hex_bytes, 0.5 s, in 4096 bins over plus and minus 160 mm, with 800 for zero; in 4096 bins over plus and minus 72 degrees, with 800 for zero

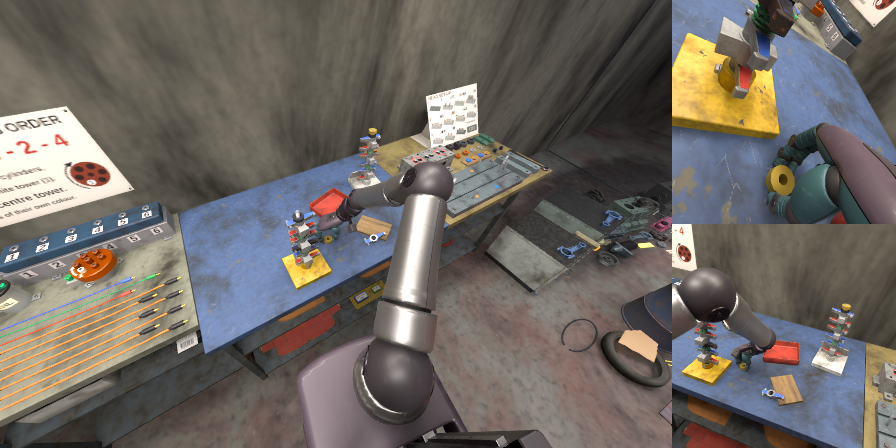R -31 770 600, 0 100 0, -100 0 0, 25, tips 15 27 124, 25 66 126, 6 68 125, -10 43 55, -22 42 51. Base. Head -19 48. Camera 1638, 0 75 66, 100 0 0

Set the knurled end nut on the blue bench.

8038028158008008009A27E86BA8438178F08218048D182A8027FC814800800800800800800800800
